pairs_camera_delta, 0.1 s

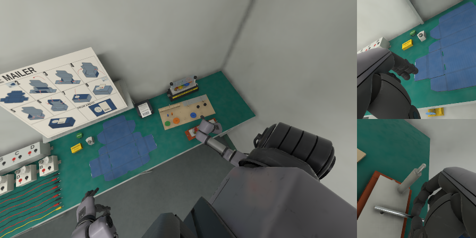R 267 80 925, 0 36 93, 98 -21 8, 0, tips 15 37 108, 21 51 110, 5 45 63, -12 43 56, -28 41 50. L -397 417 614, 0 36 93, 74 62 -24, 96, tips 15 12 123, 26 -105 124, 5 -106 125, -16 -106 122, -40 -102 103. Base. Camera 1729, 0 -36 -93

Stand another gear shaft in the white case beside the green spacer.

R: position x=+0 y=+0 z=+1 thumb thumb_x=+1 thumb_y=+4 thumb_z=-1 index index_x=+0 index_y=-6 index_z=-5 middle middle_x=+0 middle_y=+0 middle_z=+0 ring ring_x=+0 ring_y=+0 ring_z=+0 little little_x=+0 little_y=+0 little_z=+0 | L: position x=+0 y=+0 z=+0
